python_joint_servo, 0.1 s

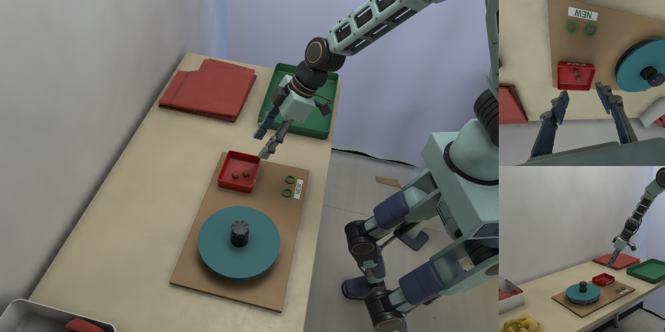R joints 4 24 -20 121 57 22 104, 522 -142 168, 42 3 -91, -7 100 0, 60. Torso joints 373. Base. Camera 664 577 900, -10 -65 -75, -99 10 5
arm.servo_j([0.076, 0.420, -0.354, 2.118, 0.989, 0.389, 1.817])
arm.gripper.move(0.060)
torso.move(0.373)
base.move(0.000, 0.000, 0.000)

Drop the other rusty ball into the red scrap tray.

finish()
